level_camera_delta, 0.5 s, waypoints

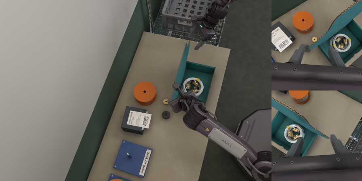R 127 1196 774, -46 88 -14, -29 1 96, 70. L 23 1201 478, -28 82 50, 87 0 49, 60. Base. Camera 1441, -12 91 40, 99 14 0

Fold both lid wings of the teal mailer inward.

R494498504501500500500 L501499499500500500500 B501500500
